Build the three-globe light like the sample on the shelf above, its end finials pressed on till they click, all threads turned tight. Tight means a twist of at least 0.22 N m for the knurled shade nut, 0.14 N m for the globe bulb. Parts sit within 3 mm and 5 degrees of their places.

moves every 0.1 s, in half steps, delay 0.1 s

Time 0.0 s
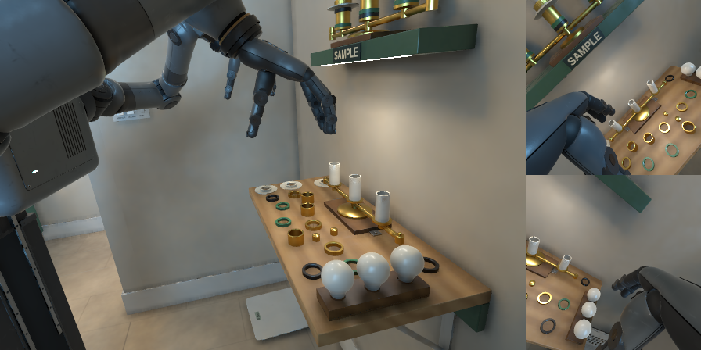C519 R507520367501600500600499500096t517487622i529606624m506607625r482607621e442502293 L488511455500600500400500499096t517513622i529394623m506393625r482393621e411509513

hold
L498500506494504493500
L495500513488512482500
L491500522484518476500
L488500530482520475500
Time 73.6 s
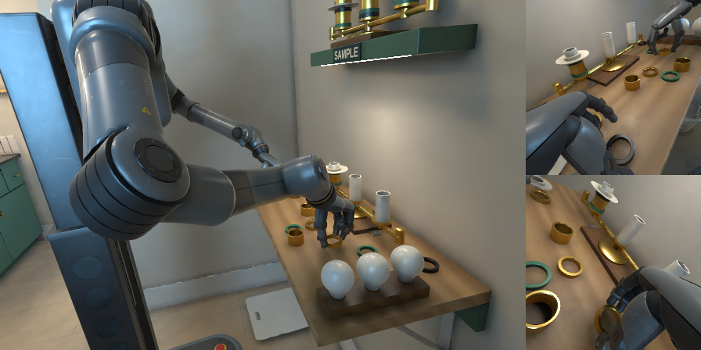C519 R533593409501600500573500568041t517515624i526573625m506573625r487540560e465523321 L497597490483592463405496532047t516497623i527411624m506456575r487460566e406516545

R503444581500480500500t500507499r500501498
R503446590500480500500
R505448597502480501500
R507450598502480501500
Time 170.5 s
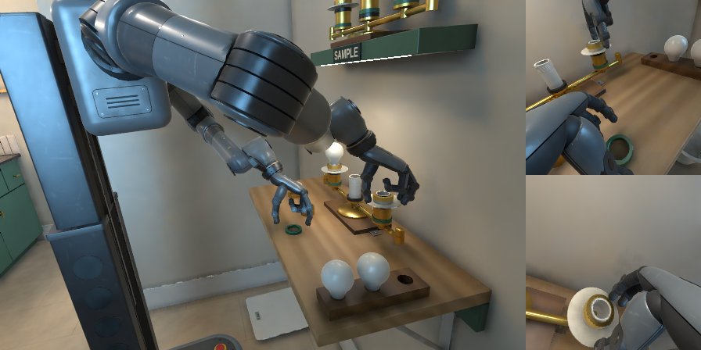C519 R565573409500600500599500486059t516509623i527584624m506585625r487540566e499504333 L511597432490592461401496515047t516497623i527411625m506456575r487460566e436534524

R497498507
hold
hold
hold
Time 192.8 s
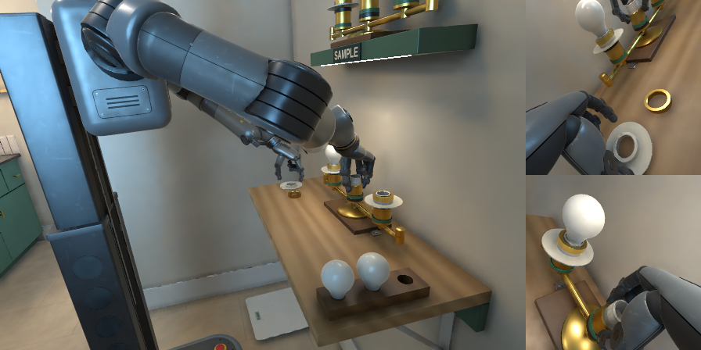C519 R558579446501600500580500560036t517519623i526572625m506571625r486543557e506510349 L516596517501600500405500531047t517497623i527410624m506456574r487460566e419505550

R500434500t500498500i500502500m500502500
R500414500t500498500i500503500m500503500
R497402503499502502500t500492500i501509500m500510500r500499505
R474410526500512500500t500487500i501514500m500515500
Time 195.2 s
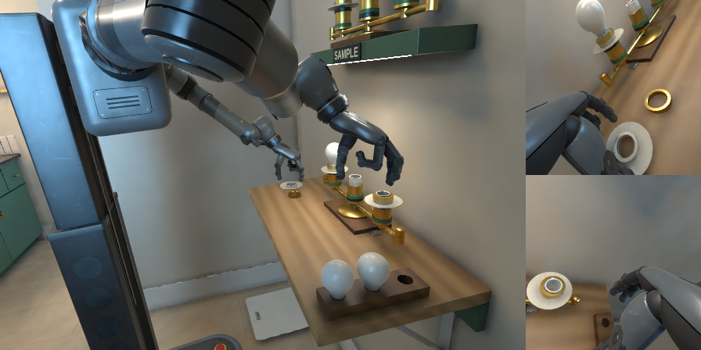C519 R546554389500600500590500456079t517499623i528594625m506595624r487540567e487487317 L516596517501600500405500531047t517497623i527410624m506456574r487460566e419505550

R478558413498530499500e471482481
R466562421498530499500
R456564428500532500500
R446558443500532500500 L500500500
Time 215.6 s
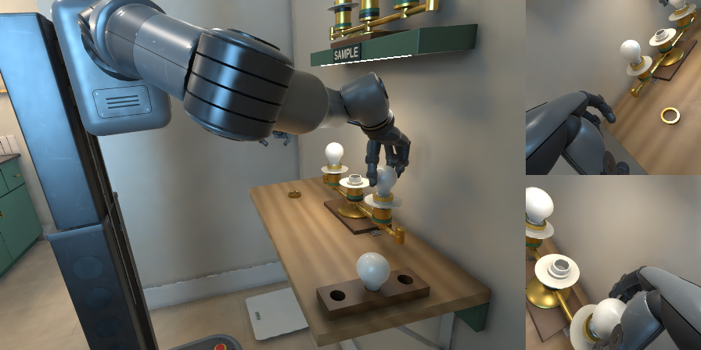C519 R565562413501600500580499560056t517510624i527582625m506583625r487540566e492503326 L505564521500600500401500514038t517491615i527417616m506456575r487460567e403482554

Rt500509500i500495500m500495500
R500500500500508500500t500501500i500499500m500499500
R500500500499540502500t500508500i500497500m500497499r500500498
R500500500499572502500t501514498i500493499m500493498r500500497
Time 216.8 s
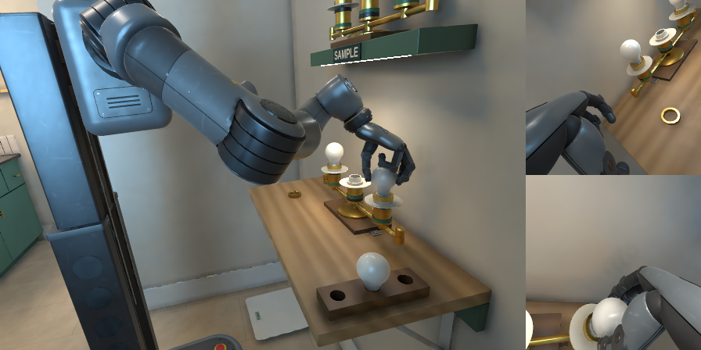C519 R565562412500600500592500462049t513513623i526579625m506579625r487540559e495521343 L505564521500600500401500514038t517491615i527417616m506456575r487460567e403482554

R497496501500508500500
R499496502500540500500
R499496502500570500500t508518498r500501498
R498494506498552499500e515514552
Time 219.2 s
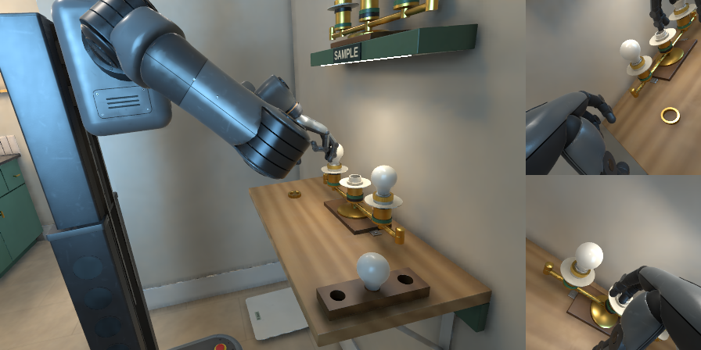C519 R528563457501600500598499518073t517502624i528591625m506591625r487540567e500526363 L505564521500600501401500514038t517491615i527417616m506456575r487460567e403482554

R464552572502464501500e504502536
R468554571500464500500
R470558572500462500500
R473562571502462501500
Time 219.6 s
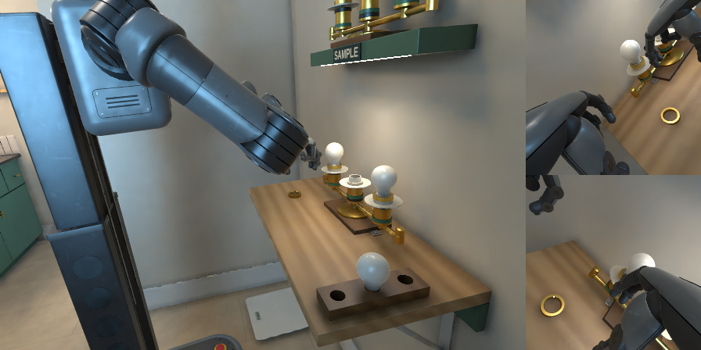C519 R521575474501600499589500545073t517502624i528591625m506591625r487540567e500527372 L505564521500600501401500514038t517491615i527417616m506456575r487460567e403482554

R479564567502464501500
R488562560502464501500
R494560552502464501500e503496534
R499550539502464501500e507490525
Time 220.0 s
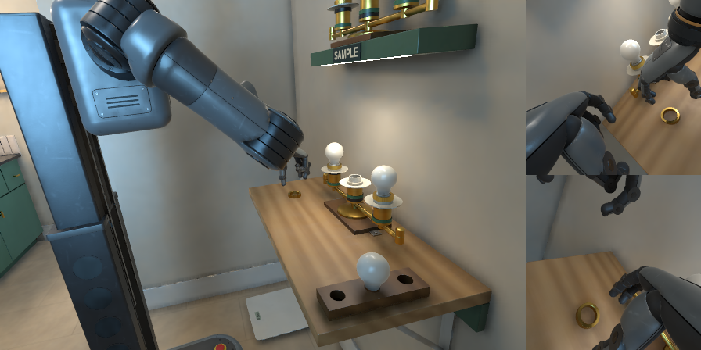C519 R517587486500600499576500565073t517502624i528591625m506591625r487540567e500528379 L505564521500600501401500514038t517491615i527417616m506456575r487460567e403482554

R504538526502466501500e506490516
R505520513502480501500e504494506
Re503498499
hold
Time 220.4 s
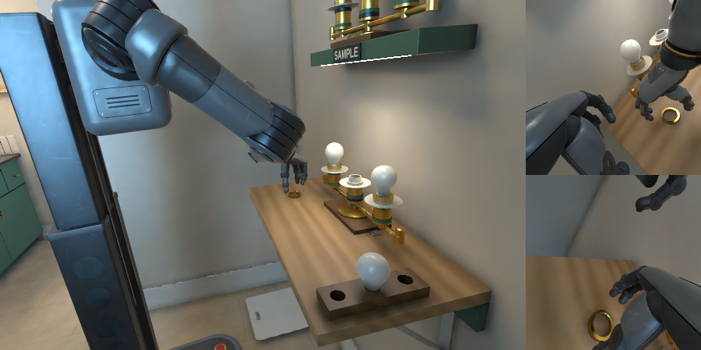C519 R518594491500600500561500579073t517502624i528591625m506591625r487540567e501527384 L505564521500600500401500514038t517491615i527417616m506456575r487460567e403482554

hold
R503508499t500501500i500499500m500498500
R503518497t500507500i499494500m500492500
R502520496t500511500i499490500m500488500
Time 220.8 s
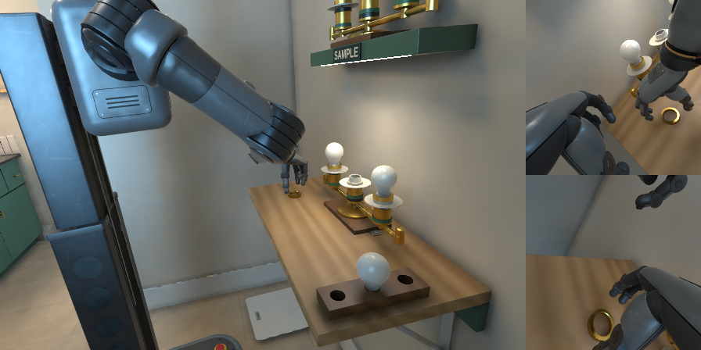C519 R518596491500600500562500579069t517503624i527590625m506589625r487540567e501527383 L505564521500600500401500514038t517491615i527417616m506456575r487460567e403482554

R501518498t500511500i499490500m500488500
R500518500t500510500i499490500m500487500
R500518500t500509500i499489500m500492500
R500518500t500509499i499493499m500494499
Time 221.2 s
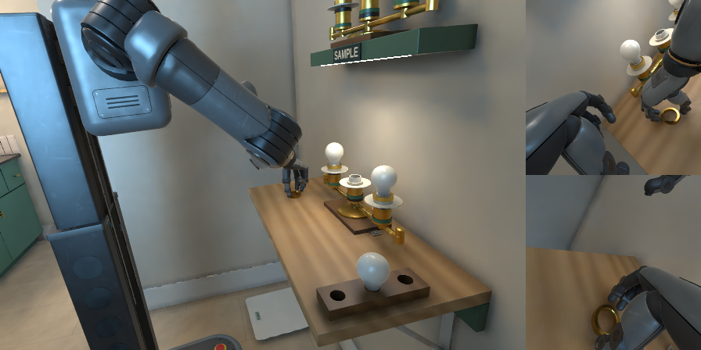C519 R518599491500600500562500579045t517515624i526578625m506575625r487540567e499528384 L505564521500600501401500514038t517491615i527417616m506456575r487460567e403482554

R498516499t500508499i499493499m500499499
R499512497t501501499i500498499m500497499r500500499
Rt501505499i500496499m500496499r500500497
Rm500495499
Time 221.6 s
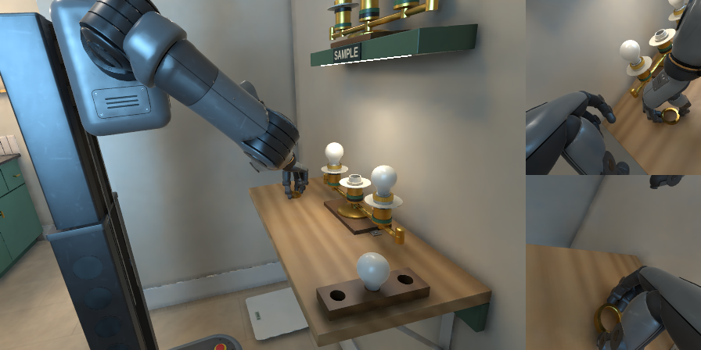C519 R518601491500600500562499579041t516517623i526574625m506573625r487540566e498529384 L504564521500600501401500514038t517491615i527417616m506456575r487460567e403482554

Rt501505500r500500497
Ri500497500r500500497
R499506497
R499500497m500497500r500500497
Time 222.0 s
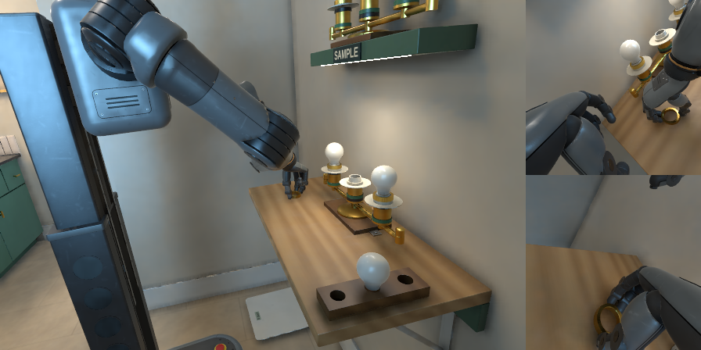C519 R518601491500600500562500579040t517516623i526574624m506572624r487540562e499529385 L505564521500600501401500514038t517491615i527417616m506456575r487460567e403482554

R500490496
R501476492500494500500
R502464484500490500500m500497499r500501498
R505452467500488500500e530466460
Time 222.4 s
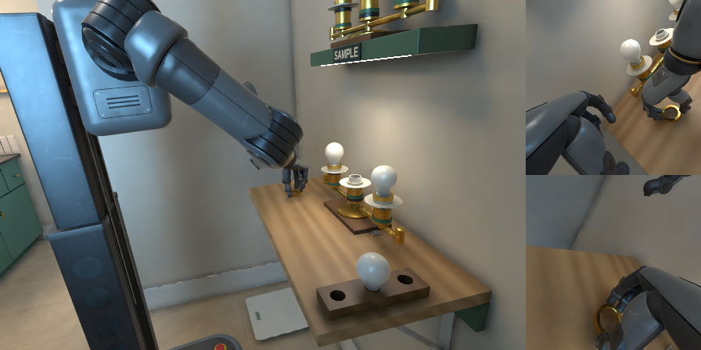C519 R518597489500600500558500581041t517516624i526574625m506572625r487540560e501527381 L505564521500600500401500514038t517491615i527417616m506456575r487460567e403482554

R507444451500486500500e535458443
R514440436500486500500r500501499e532454429
R517440427500488500500e526450422
R521442424499488502500
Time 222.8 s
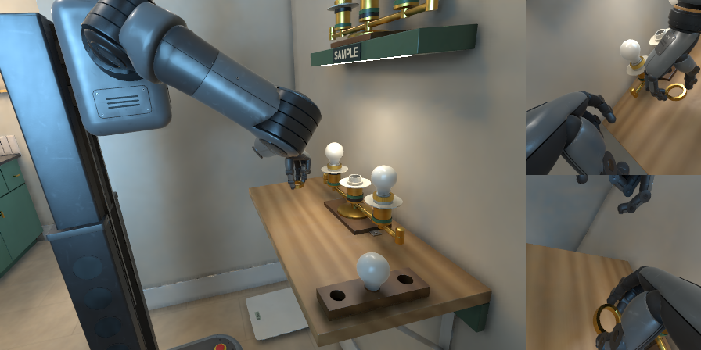C519 R520585478501600500551499586040t517516624i526574625m506572625r487541558e506520370 L505564521500600500401500514038t517491615i527417616m506456575r487460567e403482554

R528446423499488502500
R534448423500488500500
R540452426499488502500
R552456428499486502500
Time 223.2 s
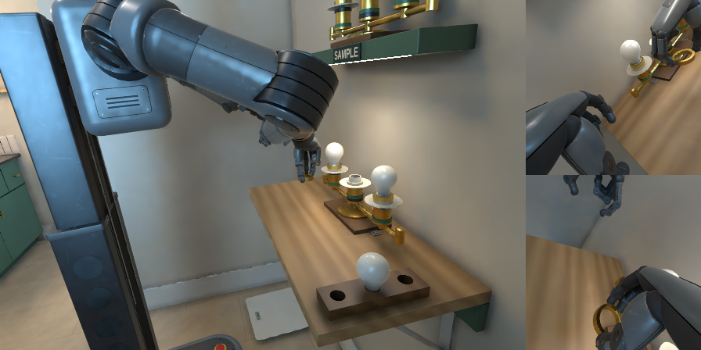C519 R527572459501600500542499591040t517516624i526574625m506572625r487542558e509504349 L505564521500600500401500514038t517491615i527417616m506456575r487460567e403482554

R562460435500486500500e504418454
R574470446500488500500e506426474
R584478459497488501500
R584488475497488501500
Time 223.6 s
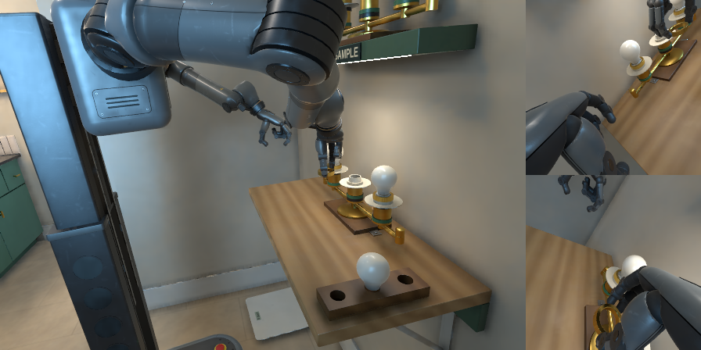C519 R543565446501600500532500595040t517516624i526574625m506572625r487542558e510488343 L505564521500600501401500514038t517491615i527417616m506456575r487460567e403482554

R576498490500488500500
R560502501500488500500
R543504505500488500500
R523502503
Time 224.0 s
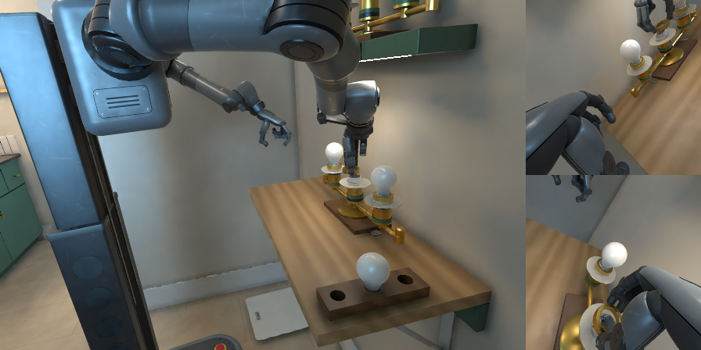C519 R557566446500600500523500597040t517516624i526574625m506572625r487542558e513485349 L505564521500600501401500514038t517491615i527417616m506456575r487460567e403482554

hold
hold
hold
R500508500
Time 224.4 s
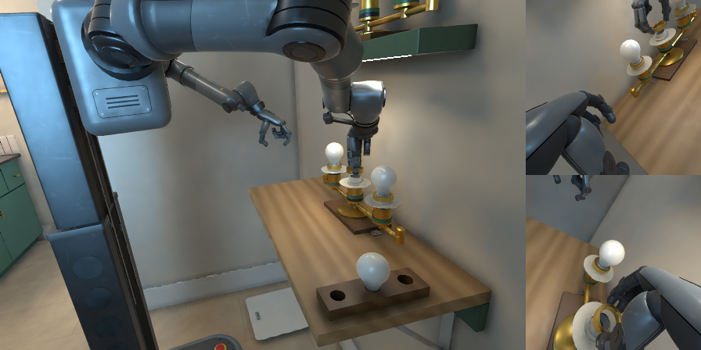C519 R558565446500600500523499597040t517516624i526574625m506572625r487542558e514485349 L505564521500600501401500514038t517491615i527417616m506456575r487460567e403482554

R502518501
R501520503
R499516502
R498512499
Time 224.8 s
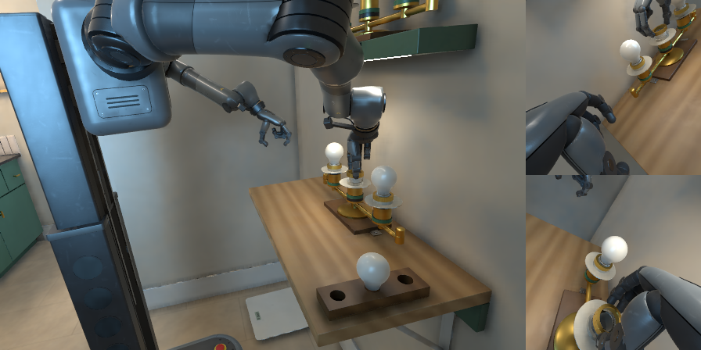C519 R558569446500600500523500597040t517516624i526574625m506572625r487542558e514487350 L505564521500600500401500514038t517491615i527417616m506456575r487460567e403482554

R499510497
R501508498
R500508500500504500500
R498504499498526499500t500506499e489524485
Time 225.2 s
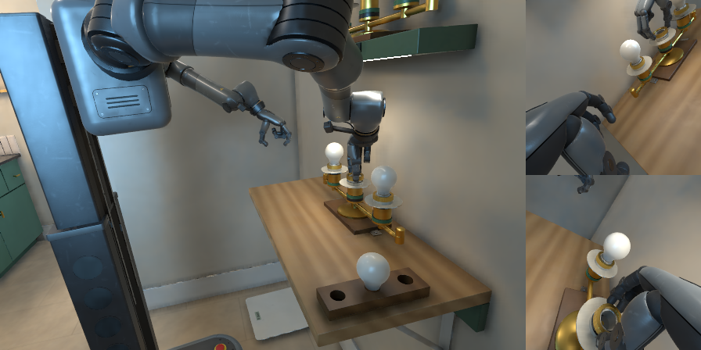C519 R558571446500600500523500597040t517516624i526574625m506572625r487542558e514488351 L505564521500600500401500514038t517491615i527417616m506456575r487460567e403482554

R498504499500548500500e477558473
R500504500500560500500e467582475
R501502498500576500500
R501502498500594500500
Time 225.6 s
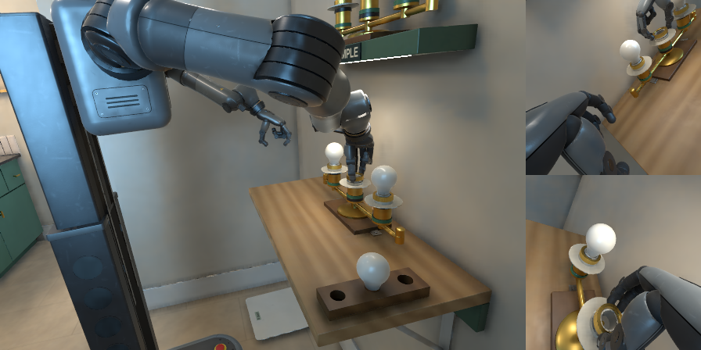C519 R558571446500600499557500582040t516516623i526574625m506572625r487542558e510498347 L505564521500600501401500514038t517491615i527417616m506456575r487460567e403482554

R501502498501606498500
R501500498501608498500
R501500498501580498500
R501500498499536497500
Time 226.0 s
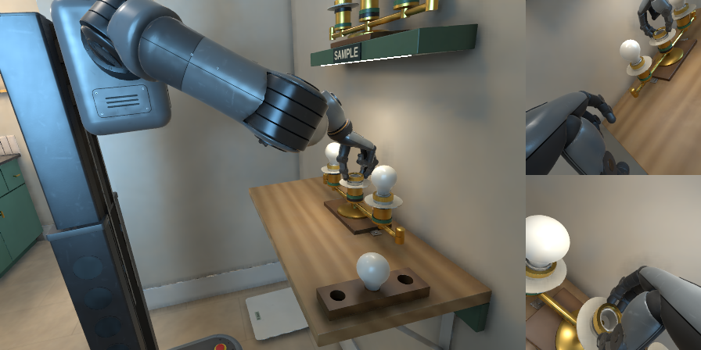C519 R558571445500600501599500516040t516516623i526574625m506572625r487542558e505516355 L505564521500600500401500514038t517491615i527417616m506456575r487460567e403482554

hold
R501500498500502500500
hold
R486502498t501503500i500499500m500499500
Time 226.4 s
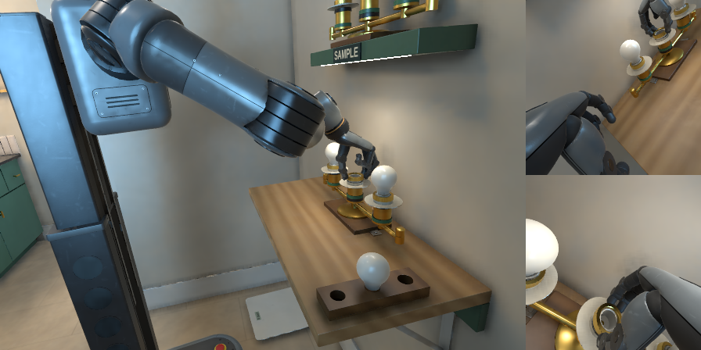C519 R558571445501600501599499512040t516516623i526574625m506572625r487542558e505516355 L505564521500600501401500514038t517491615i527417616m506456575r487460567e403482554

R467508497t499500500i500501500m500501500
R465510481t500497500
R473510456t499496500i500497500m500497499
R468508448t500496500i499493500m500496499
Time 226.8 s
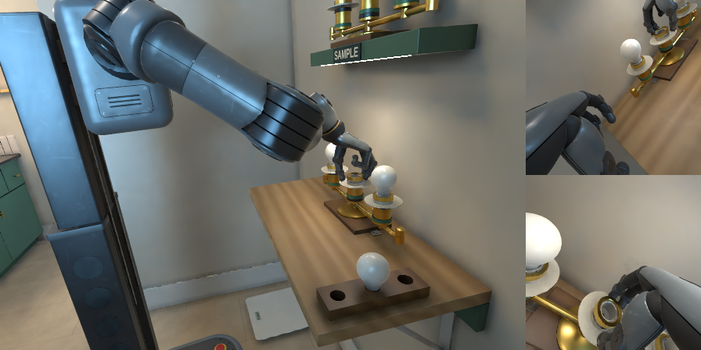C519 R555572442502600501599498512050t516516623i527587625m506578626r487542558e503517353 L505564521500600500401500514038t517491615i527417616m506456575r487460567e403482554

R450504458t500496500i499490500m500501500e484492456
R432502482t500492500i500495500m500510500r500499504
R420500504t501494500i500498499r500499505
R435498536t501497500i500503499r500499506 L498500506
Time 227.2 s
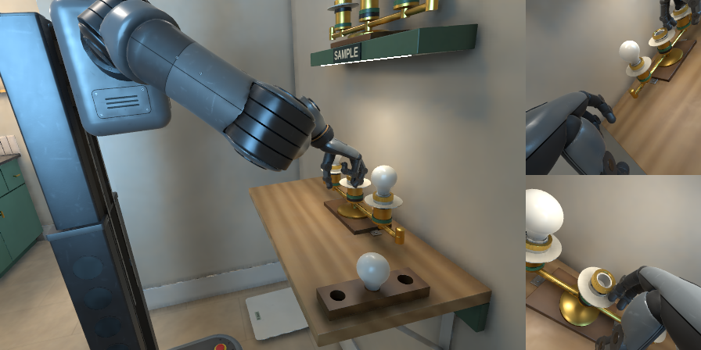C519 R542573435501600501599499512057t516509623i527582625m506583625r487541561e498517343 L505564521500600501401500514038t517491615i527417616m506456575r487460567e403482554

R457500571i500502500r500499505
R495500580i500502500e523518575
R536500565r500500502 L503502499
R558500542
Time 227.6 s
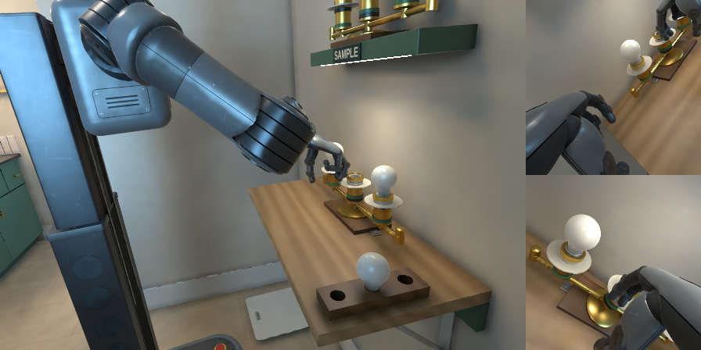C519 R539573449501600500599499512059t517508623i527585625m506584625r487540566e500522354 L504564521500600501401500514038t517491615i527417616m506456575r487460567e402482554

R565502516m500504500r500500501
R561504484m500506500
R551502456m500507500
R538504429e497480449 L502498494
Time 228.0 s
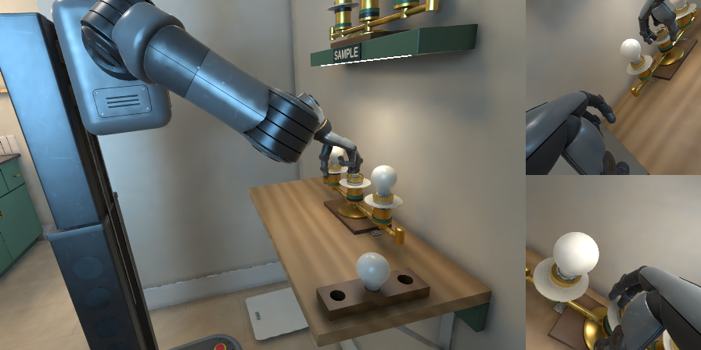C519 R550572453500600501599499514060t517509623i527585624m506586625r487540567e504520360 L504564522500600500401500514038t517491615i527417616m506456575r487460567e402482554

R516504420m500498500 L501496492
R493500428m500495500
R470500442m500496500
R447500467i499492501 L496500505
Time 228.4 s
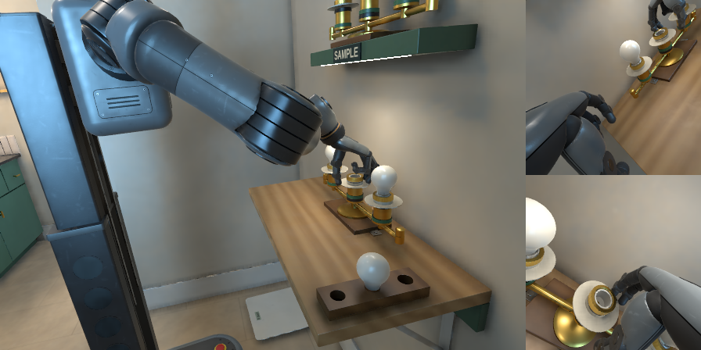C519 R552573436501600501599499512064t517509623i528591624m506587624r487540567e500517346 L505564520500600501401500514038t517491615i527417616m506456575r487460567e403482554

R429500488i499491501
R429500520e491514505 L497500503
R438502554e507522540
R471500575i500501499
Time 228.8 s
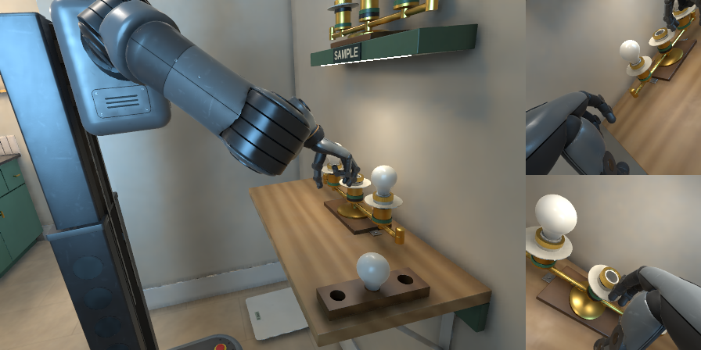C519 R539573438501600501599499512059t517509623i527582625m506586624r487540567e498518344 L504564521500600501401500514038t517491615i527417616m506456575r487460567e403482554

R513500579i500503499
R544500560i500503500
R559500529 L503500499
R562502496
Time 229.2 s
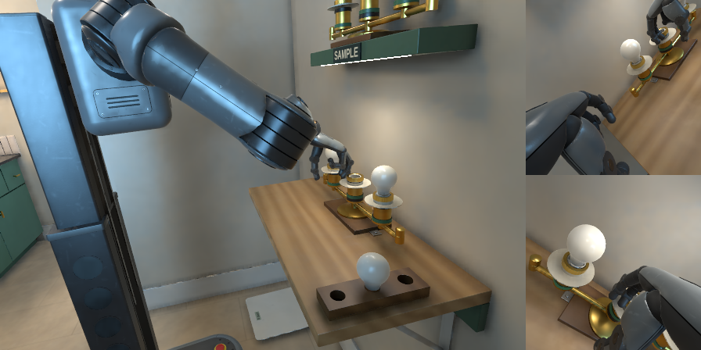C519 R545573454500600500599500512059t517509623i527585625m506583624r487540567e503522361 L504564522500600500401500514038t517491615i527417616m506456575r487460567e402482554

R558502470
R545502445m500504501e503480462
R531504422 L502498494
R503502421 L502496490
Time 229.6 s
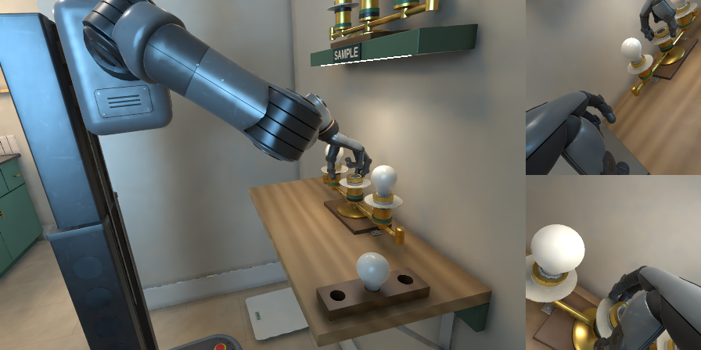C519 R554573448501600500599499513063t517509623i527585625m506591625r487540567e504519358 L505564522500600500401500514038t517491615i527417616m506456575r487460567e402482554

R482500430m500495500
R460500451i499493500 L496498500
R441500480i499491500 L493500506
R430500508i499491500e488508493
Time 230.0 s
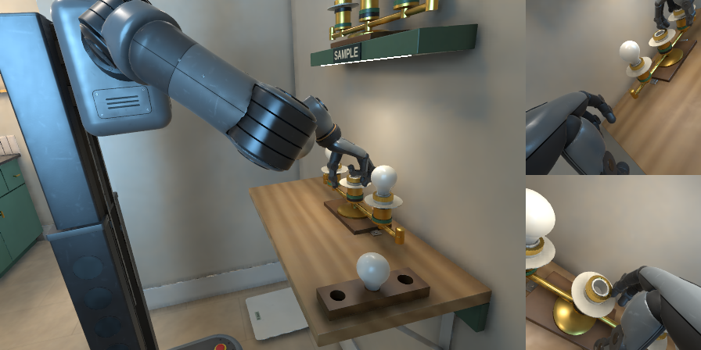C519 R549573434501600500599499512062t517509623i527589624m506586625r487540567e499517345 L505564520500600501401500514038t517491615i527417616m506456575r487460567e403482554

R425500534i499493500e498516516
R449500561i500498500 L499502502
R485500583i500502500
R524500573i500503500 L502500501
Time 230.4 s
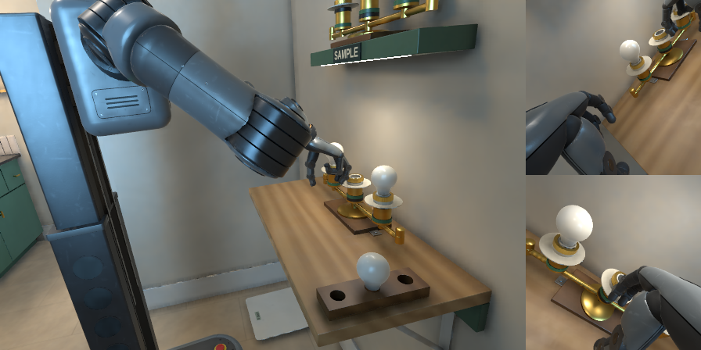C519 R537573447501600500599499512059t517509623i527582624m506586625r487540567e500522354 L504564521500600501401500514038t517491615i527417616m506456575r487460567e402482554

R553500544i500503500
R567500511
R564500486e514480497 L502498496
R551502461m500503500
